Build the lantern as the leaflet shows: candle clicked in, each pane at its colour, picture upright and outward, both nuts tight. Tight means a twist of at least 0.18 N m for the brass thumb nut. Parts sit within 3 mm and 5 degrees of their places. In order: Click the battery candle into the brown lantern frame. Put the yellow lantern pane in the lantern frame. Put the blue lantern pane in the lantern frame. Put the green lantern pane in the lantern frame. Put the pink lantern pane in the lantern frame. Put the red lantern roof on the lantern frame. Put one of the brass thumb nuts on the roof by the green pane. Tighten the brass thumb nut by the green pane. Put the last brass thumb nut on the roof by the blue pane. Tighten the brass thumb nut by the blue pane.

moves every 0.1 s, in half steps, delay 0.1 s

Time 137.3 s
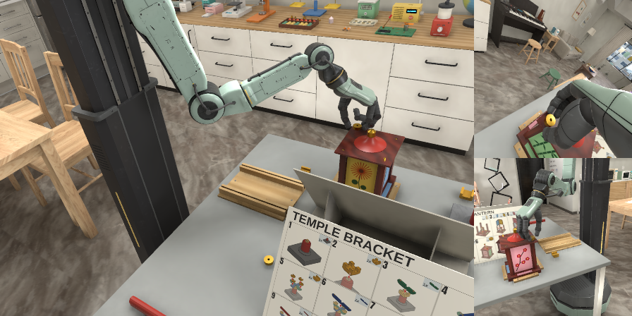C537 R578659487500600499600500500030t520532648i531581650m508581650r487548579e465620470

R501500499503440500500
R501500499503440500500
R501500499501440499500
R501500499501438501500
R500502500501436501500
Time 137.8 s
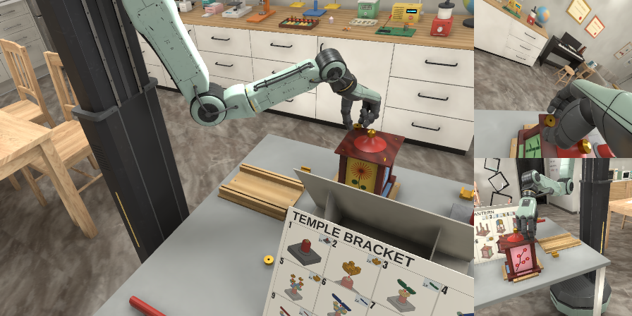C537 R578659486500600499586500550030t520532648i531581650m508581650r487549580e470619466

R501500499501434501500
R501500499501432501500
R501500499501426501500
R501500499500422503500
R503500500500422503500
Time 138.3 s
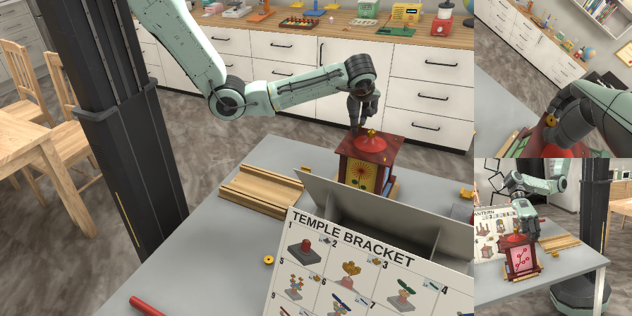C537 R579659486501600499535501594030t520532648i531581650m508581650r487549580e487612462

R503500500502422504500
R501500501502422504500m500499500
R501500501500424503500t500503500i500497500m500496500
R500500500500428503500i500496500m500495500
R500500500499432501500i500496500m500495500
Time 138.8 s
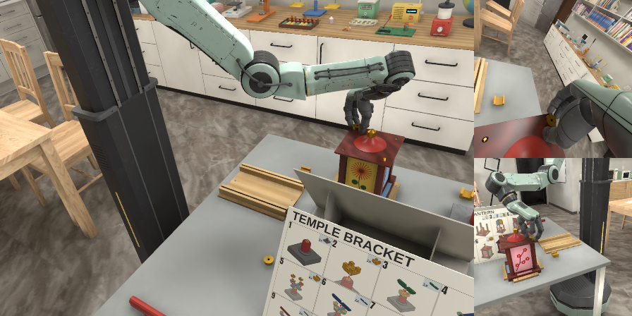C537 R579660486500600500463500593025t520534648i531579650m508578650r487549580e510595463

R500500503499454501500t500503500i500496500m500495500
R500498500499482501500i500496500m500501500
Rt500503501i500501500
R499500499500500500500t500503501
Rt500504500
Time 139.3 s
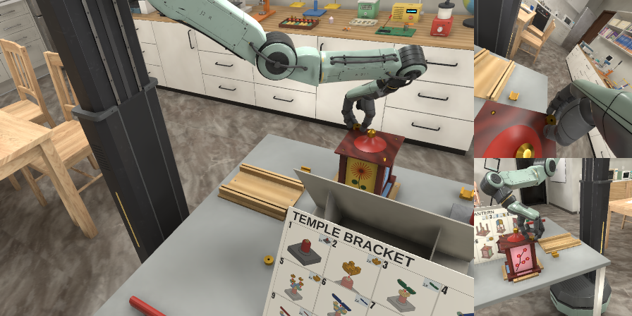C537 R579660486500600500444501583022t520537649i531577650m508578650r487549580e516589465

Rt500504498i500497499m500497499r500500499
Rt501508497i499494499m500494498r500500496
Rt501509497i499494499
Rr500500496
R499498501r500500497
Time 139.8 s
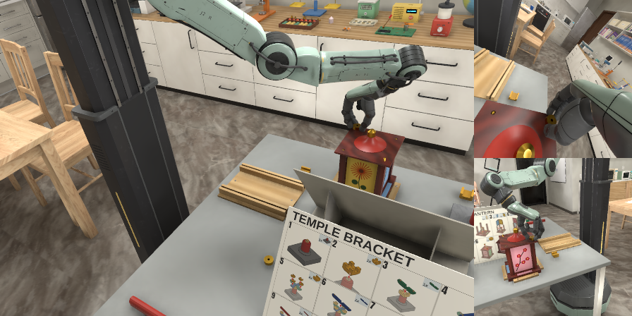C537 R579660486500600500444500583018t520538648i531575650m508576649r487549575e516589465

Rr500500497
Rr500500497
Rr500501497
Rr500501497
R500498500500510500500
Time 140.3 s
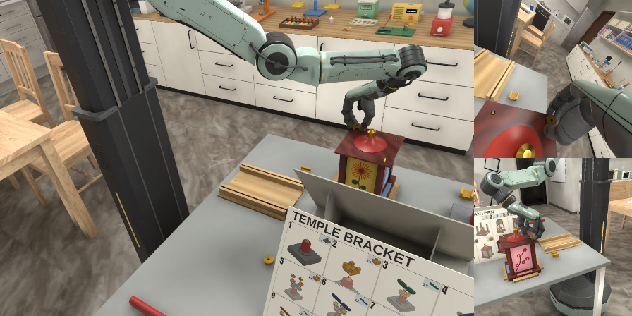C537 R579660486500600500444500583018t520538648i531575650m508575649r487550570e516589465

R499498499500538500500r500501498
R497498500500562500500
R497500500501570499500t501510498r499501498
R497500500501576499500t501512497i499495499m500496499r499501499
R497498500501582499500t502513496i499494498m500495498
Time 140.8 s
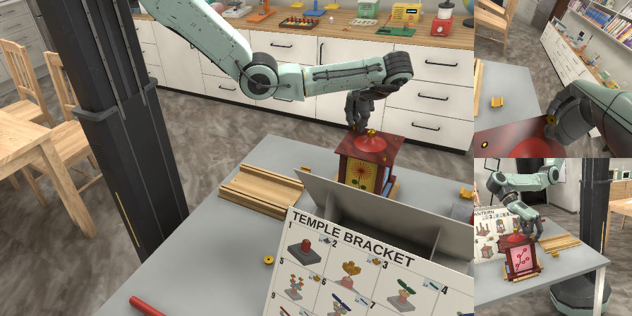C537 R579660486500600500504500600018t519538648i531575650m508576650r486551568e500604462

R497500500500582500500t502514496m499494498
R497500500500580500500t502514496i499493498m499493497
R497498500500578497500
R499498501500574497500
R499500501499572499500
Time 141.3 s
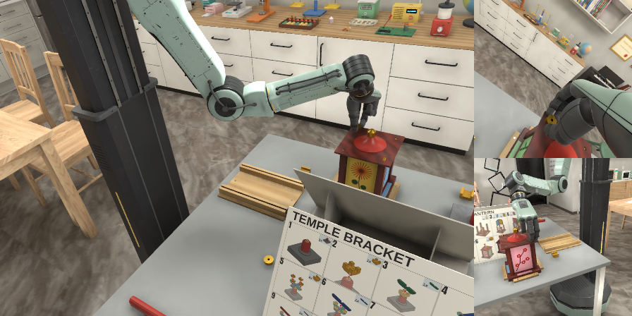C537 R579660486499600500571500571017t519539648i531575650m507575649r486551568e478616464

R499498501499568499500
R499498501499564499500
R500498500499562499500
R500498500499562499500
R500498500499562499500
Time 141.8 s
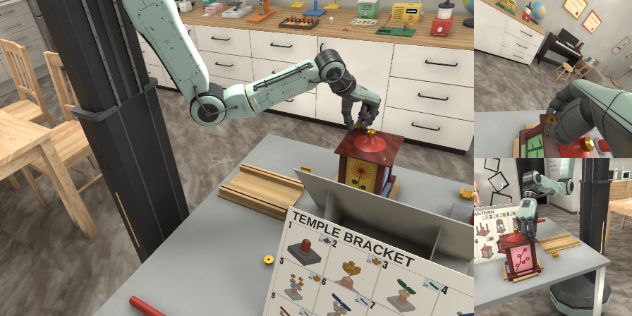C537 R578660487499600500598501517017t519539648i531575650m507575649r486551568e466620468

R500498500499560499500
R500498500499560499500
R500498500499562499500
R500498500499562499500
R501498501500564500500
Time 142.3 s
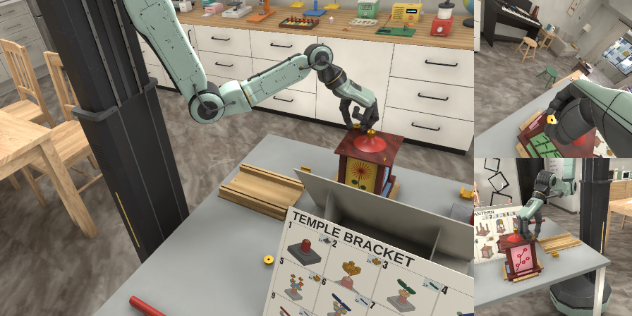C537 R578660487500600500594500465017t520539648i531575650m507575649r486551568e466620473

R501498501500566500500
R501498501499570501500
R501498501499574501500
R501498501500578500500
R501498501500580500500
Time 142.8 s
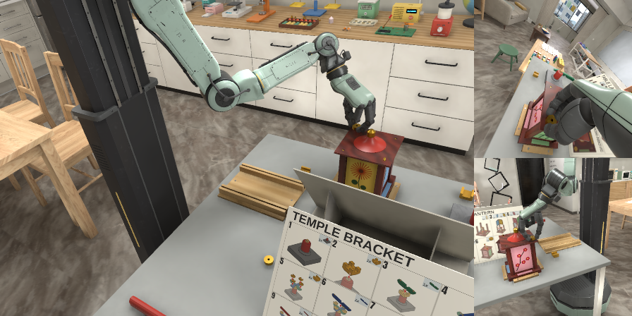C537 R579660487501600500543500410017t520539648i531575650m507575649r486551568e479614481

R501498501500580503500
R501498501500580503500
R501498501500578503500
R500498500501564501500t501508498i499495499m500496499
R500498500501536501500t500501500i500499500m500499500
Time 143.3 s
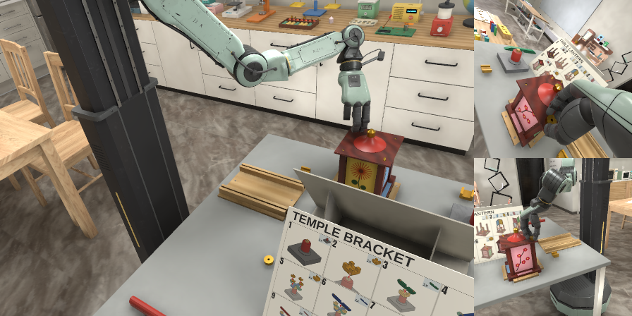C537 R579660487501600499477500403018t519539648i531575650m507576650r486551568e500601489

R500498500501500501500t500499500i500501500m500501500
R499496501501460501500
R497496500501432501500t500499500i500501500m500501500
R497496500500422500500t500499500i500501500
R497498500499418499500t500496500i500504500m500504500
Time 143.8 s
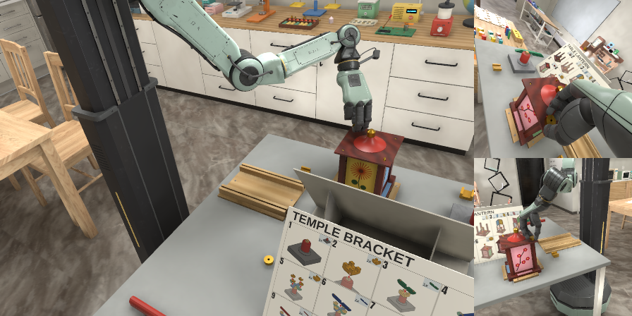C537 R579659487500600500526500404022t519537648i531577650m507578650r486551568e489608486

R499502499500418500500m500504499
R499502499500420500500t500496500r500499502
R499502499501424499500m501500500r500498506
R497502497501426499500t500498500r500499506
R497502497501430499500m500500501r501499507
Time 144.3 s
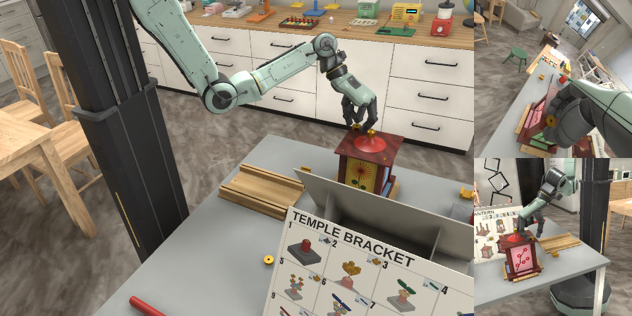C537 R579659487499600499581500441030t519532648i531581650m508581650r486550573e471618476

R499502499501436499500r501499506
R500502500501438499500
R501502499503438500500r500500502
R500502497503438500500r500500501
R500500497503440500500
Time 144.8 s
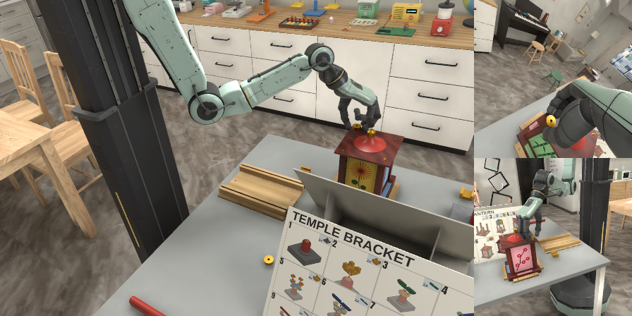C537 R578659487500600499600500505030t519532648i531581650m508581650r487549579e465620470

R500500497501440501500
R501500499501440501500
R501500499503440500500
R501502499501438501500
R501502499501436501500
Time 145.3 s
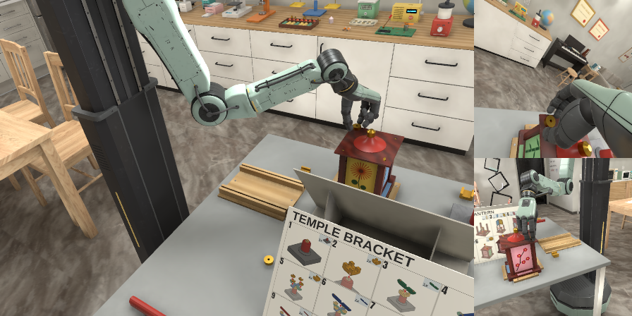C537 R578659486500600499584500555030t519532648i531581650m508581650r487549579e471619466

R501500499501434501500
R501500499501430501500
R501500499501424501500
R501500499500422503500
R501500499500422503500
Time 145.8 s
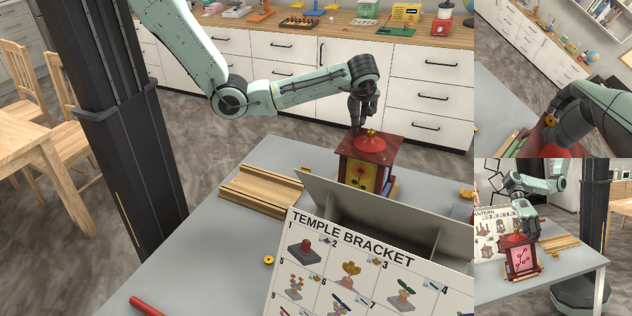C537 R579659486501600499522501598030t519532648i531581650m508581650r487549579e489611462

R501502499500420503500
R500502500500422503500t500502500i500497500m500497500
R501500501500426503500t500504500i500495500m500494500
R501500501500430503500t500504500i500494500
R499498501500440503500t500504501i500494500m500494500
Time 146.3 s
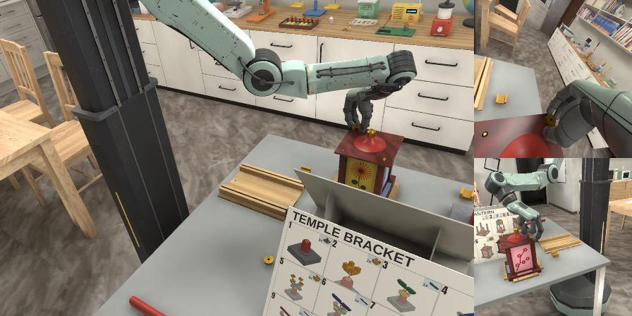C537 R579660486501600501453500588022t519535648i531577651m508576650r487549579e511594463

R499498501499466501500t500503500i500499499m500494499
R501498499499488501500t500505500m500494500
Rt500503499i499496499m500499499
Rt500507498i499493499m500497498r500500499
R499500499t501511497i499491499m500494497r500500496
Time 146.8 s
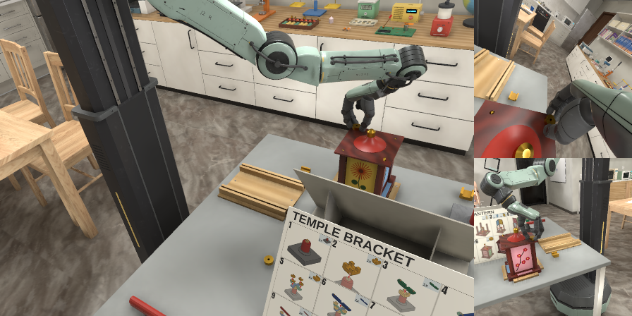C537 R579660486500600500444500583018t519538649i531575650m508573650r487549579e516589465

Rt501513496i499491498m500493497
Rt501514496i498491497m500493497r500500496
R499500499500510500500t502515496i498491497m500493497r500500497
R499500499499536499500r500500497
R500500497499558499500r500501497
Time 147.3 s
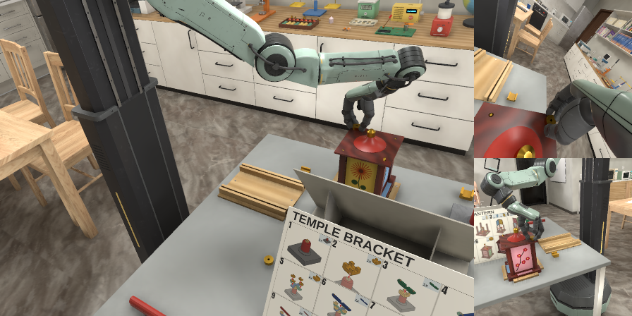C537 R579660486500600499460501592016t519538649i531574650m508573650r487549573e512593464

R499500499500570500500r500501497
R499500499501576499500
R499500499501582499500r500501497
R496500499501582499500
R497500500501582499500
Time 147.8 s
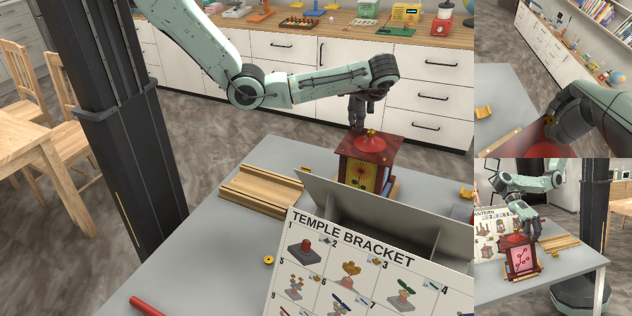C537 R579660486500600500525500597016t519538649i531574650m508573650r487550568e491610462

R497500500500580500500r499501499
R497500500499574499500
R499500501500570497500
R499500501500568497500
R497500503499566499500
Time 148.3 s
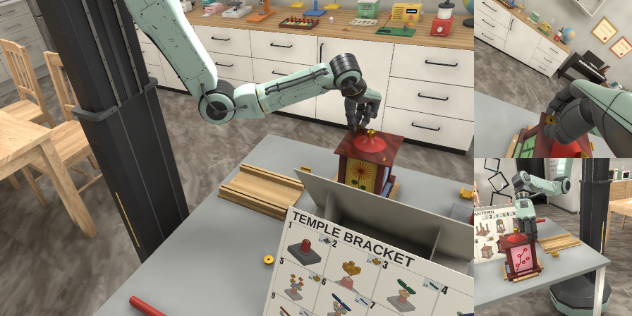C537 R579660486500600500582500557016t519538649i531574650m508573650r486551567e472618466

R497500503500562500500
R499500501500562500500
R500500503499562499500
R499500504499560499500
R499500504499560499500
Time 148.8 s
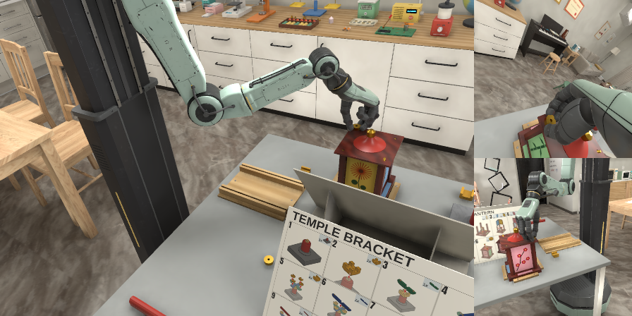C537 R578660486500600500600500496016t519538649i531574650m508573650r486551567e465620470

R500500503499562499500
R502500504500564500500
R502500504500564500500
R502500504497566500500
R502500504499570501500
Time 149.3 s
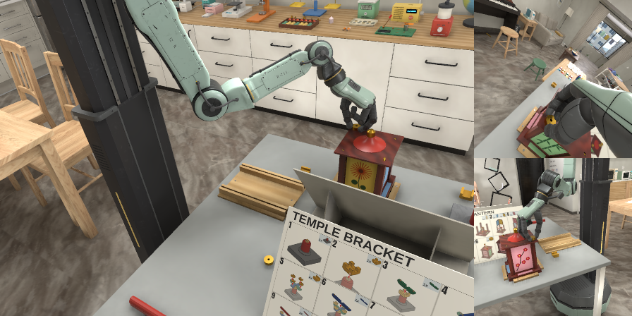C537 R578660487500600500579500438016t519538649i531574650m508573650r486551567e470619475

R502500504499574501500
R502500504499578501500t504515496m500492497
R503500506499580501500
R504500504499582501500
R504498504499580501500
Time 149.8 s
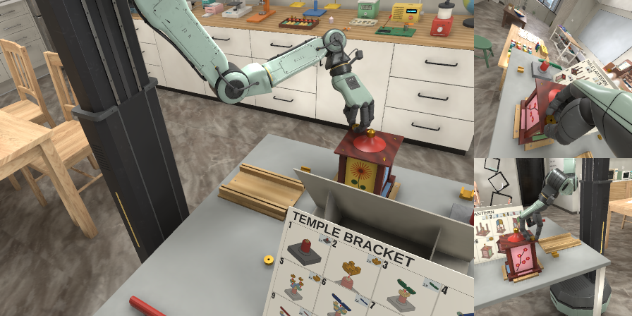C537 R579660487501600500515500401016t519538649i531574650m508572650r486551567e487610485

R503498503500578500500
R504498501501568501500t502510498i499494499m499495498
R504500501500540503500t500502500i500499500m500499500
R501500501499504501500t500499500i500501500m500501500
R501498501500464500500
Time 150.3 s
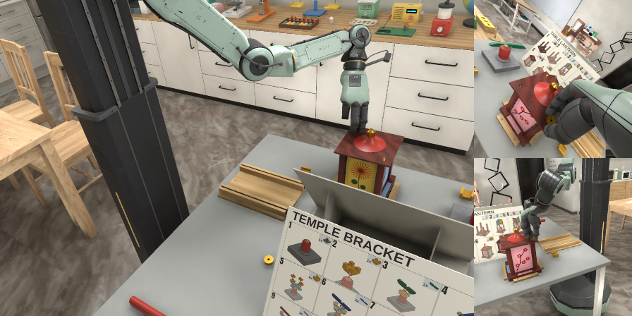C537 R579660487500600499478499403019t519537649i532575651m508574651r486551567e501600489

R500496500501434501500t501499500i500501500m500501500
R499496501500422500500
R499498501500420500500t500496499i500504499m501503499
R500500500500418500500t500494500i499506500m501508499r500498504
R499500499501420499500t500496500r500499506
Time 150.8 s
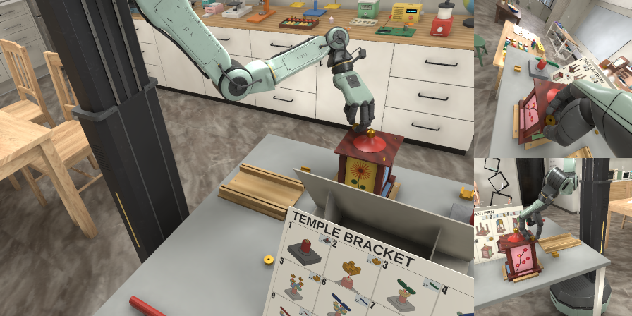C537 R579659487499600500547500412027t519533649i531580650m509579650r486551569e481613482

R497502497501422499500i500502500m500504500r501499506
R497502497500426497500m499500500r501499507
R497500497500432497500r500499506
R499502499500436500500m500499500r500499504
R500502500501436501500
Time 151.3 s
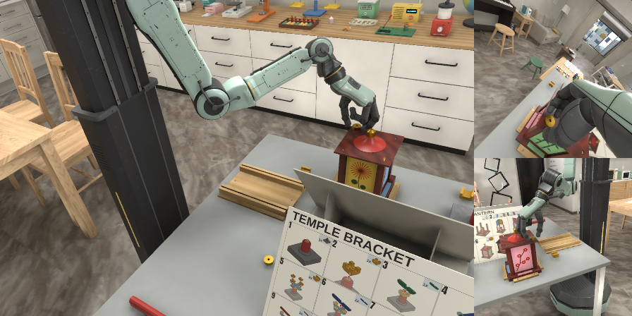C537 R578659487500600499593500462032t519531649i531582650m508582650r486549579e467619473

R499502499503438500500i499500500
R500502497503440500500
R500502497500440500500
R500502497500440500500
R500502500501440501500
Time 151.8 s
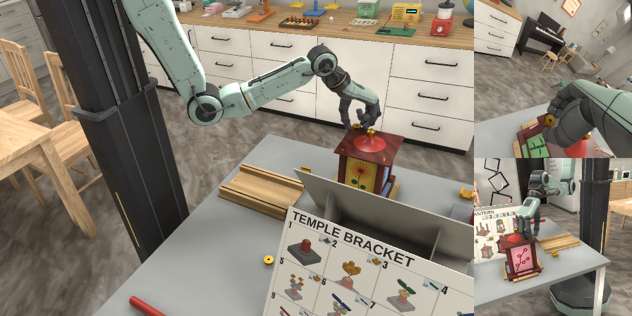C537 R578659486500600499597500526032t519531649i530582650m508582650r487548579e466620469

R501500499501440501500
R501500499501438501500
R500502497503436503500
R500502497503432503500
R501500499501430501500
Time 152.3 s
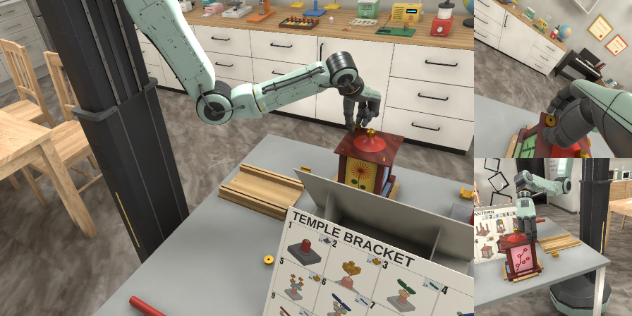C537 R579659486501600499563500578032t519531649i530582650m508582650r487548579e477617464

R501500499500426503500
R501500499500422503500
R503500500500420503500
R501502501500420503500
R500502500500422503500t500503500i500498500m500498500
